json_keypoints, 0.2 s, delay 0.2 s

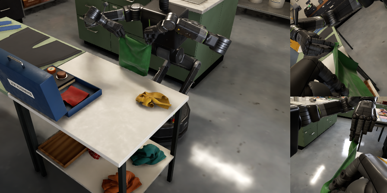R 366 -95 229, -53 14 -84, 0 99 17, 0, tips 14 40 125, 24 50 126, 4 49 126, -10 43 56, -22 41 51. L 364 113 244, 0 -17 -99, -1 99 -17, 0, tips 12 -44 124, 24 -46 124, 5 -51 127, -10 -43 56, -22 -41 51. Base. Camera 1655 989 1044, -65 -45 -61, -59 81 3
{"right": {"points": [429.3, -112.5, 329.8, 365.8, -105.0, 227.7, 365.8, -85.3, 231.2], "thumb": [14.4, 40.0, 124.7], "index": [23.7, 49.9, 125.6], "middle": [3.6, 49.1, 125.6], "ring": [-9.9, 43.1, 55.8], "little": [-21.7, 41.4, 50.8]}, "left": {"points": [364.6, 133.4, 362.5, 364.4, 122.9, 242.6, 364.5, 103.2, 246.0], "thumb": [12.2, -44.0, 124.2], "index": [24.2, -46.1, 124.3], "middle": [4.9, -51.0, 127.0], "ring": [-10.1, -42.6, 56.0], "little": [-21.7, -41.4, 51.1]}, "base": [0.0, 0.0, 0.000]}

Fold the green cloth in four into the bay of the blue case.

{"right": {"points": [443.0, -113.4, 293.9, 382.6, -105.0, 190.0, 382.6, -85.3, 193.5], "thumb": [17.8, 63.2, 115.2], "index": [20.3, 36.5, 120.4], "middle": [4.9, 39.2, 120.0], "ring": [-10.0, 43.3, 55.6], "little": [-20.9, 40.5, 51.5]}, "left": {"points": [385.0, 132.9, 323.1, 384.9, 122.3, 203.2, 385.0, 102.6, 206.6], "thumb": [17.2, -65.7, 115.3], "index": [20.3, -37.5, 120.4], "middle": [5.0, -37.1, 119.1], "ring": [-10.2, -42.9, 55.6], "little": [-21.3, -41.4, 51.1]}, "base": [0.1, 0.2, 0.000]}
